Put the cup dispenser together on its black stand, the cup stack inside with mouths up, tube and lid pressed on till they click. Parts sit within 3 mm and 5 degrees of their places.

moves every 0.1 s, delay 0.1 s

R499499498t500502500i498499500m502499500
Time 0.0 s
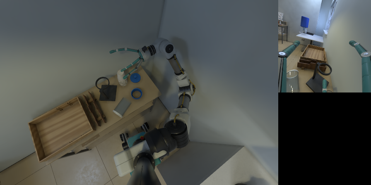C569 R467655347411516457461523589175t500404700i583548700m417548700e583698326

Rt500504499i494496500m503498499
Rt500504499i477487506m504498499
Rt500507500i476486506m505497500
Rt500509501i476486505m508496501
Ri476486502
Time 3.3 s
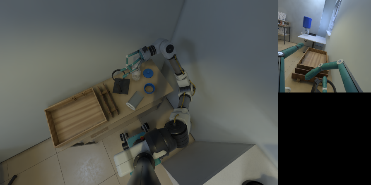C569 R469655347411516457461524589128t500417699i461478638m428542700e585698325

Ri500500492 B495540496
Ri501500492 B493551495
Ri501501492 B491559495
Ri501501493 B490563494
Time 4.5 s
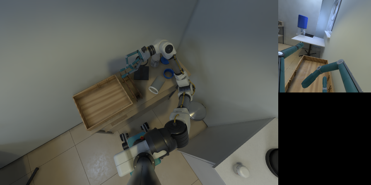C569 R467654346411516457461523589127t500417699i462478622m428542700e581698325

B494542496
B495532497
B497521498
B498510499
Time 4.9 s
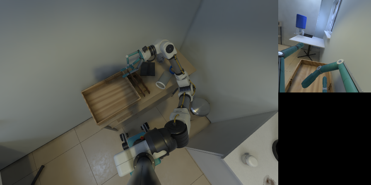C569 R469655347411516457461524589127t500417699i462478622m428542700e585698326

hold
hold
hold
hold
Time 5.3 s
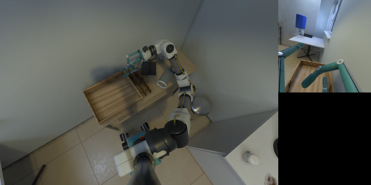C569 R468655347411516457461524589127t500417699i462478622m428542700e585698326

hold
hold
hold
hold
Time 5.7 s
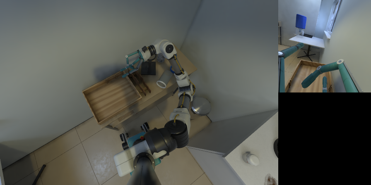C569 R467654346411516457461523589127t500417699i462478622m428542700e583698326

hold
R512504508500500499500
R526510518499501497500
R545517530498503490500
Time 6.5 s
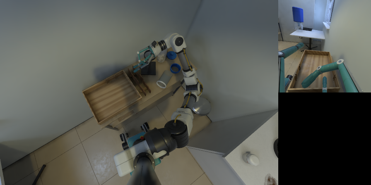C569 R491665363414535463476536590127t500417699i462478622m428542700e595688324

R568527537496514471500
R569528533497517469500
R569530530497520467500
R569532526498523467500
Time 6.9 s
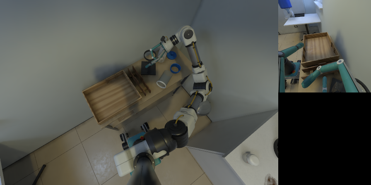C569 R515677376425562476507544590127t500417699i462478622m428542700e603678321

R568533524499525467500
R568535521502528468500
R568536519503530468500
R568537517506533469500
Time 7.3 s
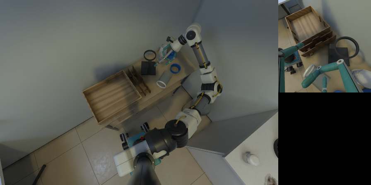C569 R537690385445583493544536582127t500417699i462478622m428542700e610672316

R567538517508534471500
R566539517511536473500
R565540516514536476500
R560538515516535479500
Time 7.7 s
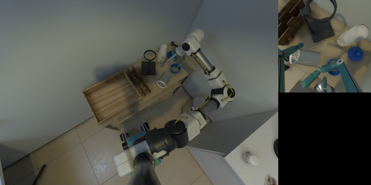C569 R563704393478596517581508558127t500417699i462478622m428542700e620665305

R552534513516531482500
R534529510513524487500
R518524507510517491500
R506515504
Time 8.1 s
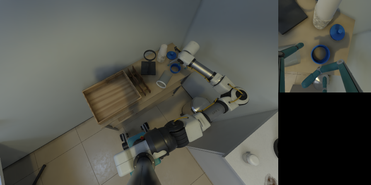C569 R582717399508593537596482524127t500417699i462478622m428542700e626655296

R501507501503504498500
hold
hold
hold
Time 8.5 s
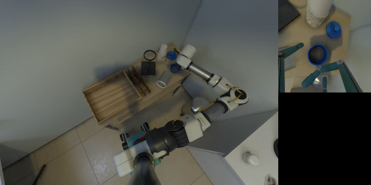C569 R582719400511592539596480520127t500417699i462478622m428542700e626655296

R500508502
R502519506
R503532510
R504537513
R503534512
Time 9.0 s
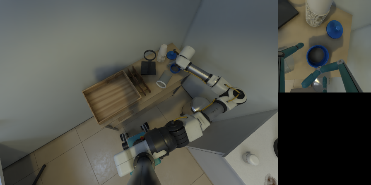C569 R583727403511592538596480520127t500417699i462478622m428542700e625660298

R503527510
R501515506
R501506502
hold
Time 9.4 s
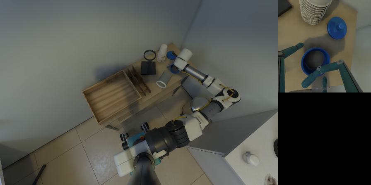C569 R584736406511592538596480520127t500417699i462478622m428542700e624665299

hold
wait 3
R499497499
hold
hold
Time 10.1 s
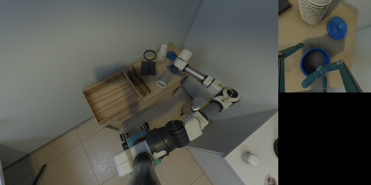C569 R584736406511592539596480520127t500417699i462478622m428542700e624664299

hold
Rt500507501m506496501
Rt500515503m513492503
Rt500515502m513492502
Rt500515502m513493502
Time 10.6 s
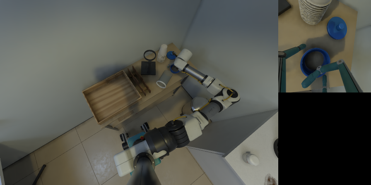C569 R584736406511592539596480520109t500431702i462478622m439535702e624665299

Rt500515501m513493501
Rt500513501m512493501
Rt500512500m512492501
Rt500513500
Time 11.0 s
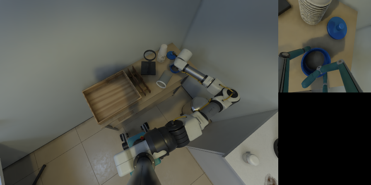C569 R584736406511592539596480520097t500442703i462478622m448533703e624665299

Rt500514500m510489500
Rt500512500
Rt500510500m510487500
hold
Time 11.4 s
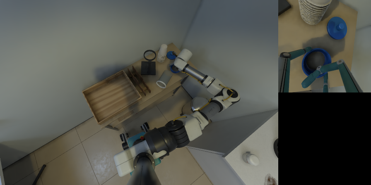C569 R584736406511592539596480520095t500445703i462478622m448535703e624665299

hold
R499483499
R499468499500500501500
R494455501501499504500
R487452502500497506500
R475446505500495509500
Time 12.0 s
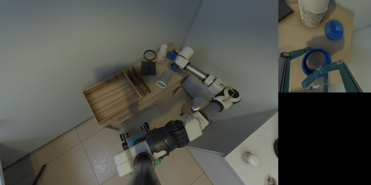C569 R583726407509592539596482520095t500445703i462478622m448535703e624662299

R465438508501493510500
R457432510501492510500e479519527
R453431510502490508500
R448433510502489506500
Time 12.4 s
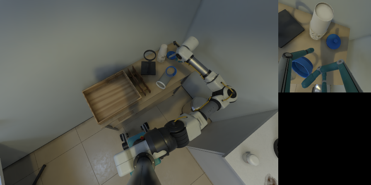C569 R573708409497592540596492527079t500454703i462478622m457523703e621666304

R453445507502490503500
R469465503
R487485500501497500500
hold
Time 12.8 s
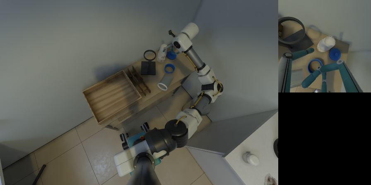C569 R557689412488591541593496537079t500454703i462478622m458522703e609671317

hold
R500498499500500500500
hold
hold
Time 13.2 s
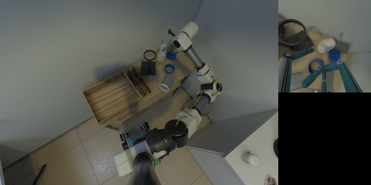C569 R557689413487590541592496538079t500454703i462478622m458522703e609671317

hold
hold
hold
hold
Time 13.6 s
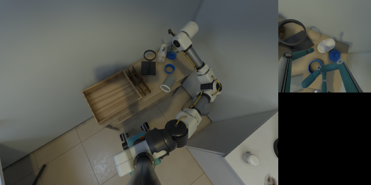C569 R556689413487590541592496538079t500454703i462478622m458522703e609671317

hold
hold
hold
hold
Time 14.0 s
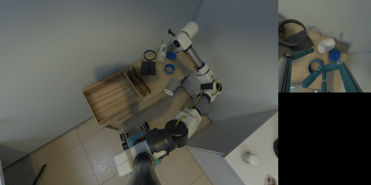C569 R556689413487590541592496538079t500454703i462478622m458522703e609671317

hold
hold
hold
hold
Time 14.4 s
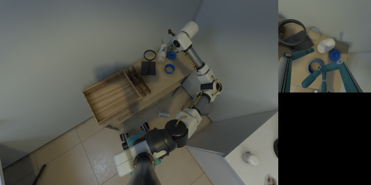C569 R556689413487590541592496538079t500454703i462478622m458522703e609671317

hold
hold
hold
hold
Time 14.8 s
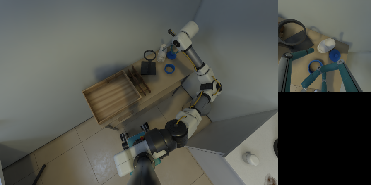C569 R556689413487590541592496538079t500454703i462478622m458522703e609671317

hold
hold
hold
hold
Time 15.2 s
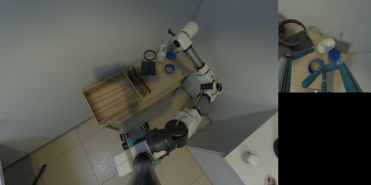C569 R556689413487590541592496538079t500454703i462478622m458522703e609671317

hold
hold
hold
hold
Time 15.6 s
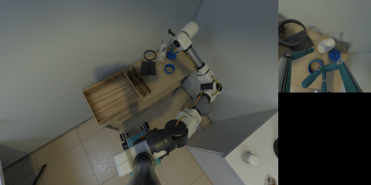C569 R556689413487590541592496538079t500454703i462478622m458522703e609671317

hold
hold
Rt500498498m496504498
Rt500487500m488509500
